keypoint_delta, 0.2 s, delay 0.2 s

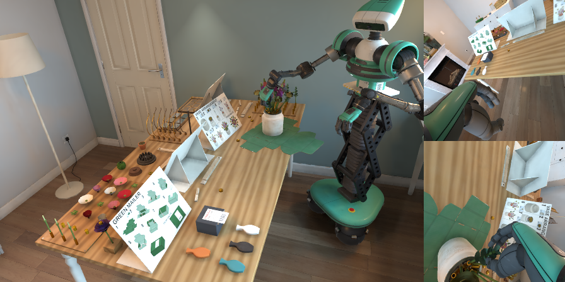R 306 856 1942, 22 78 58, -82 47 -33, 18, tips 15 30 124, 24 63 126, 6 64 125, -10 43 56, -22 42 51. L 618 827 1429, 0 100 0, 95 0 32, 28, tips 15 -25 124, 24 -68 126, 6 -69 125, -10 -40 66, -21 -39 60. Base. Camera 1152, -4 50 87, 100 9 0

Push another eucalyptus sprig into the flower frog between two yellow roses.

R503508506488507495512493505t501519494i499490497m500491497r500500500l501500499 L500500500500500500500500500t500500500i500500500m500500500r500499500l500500500
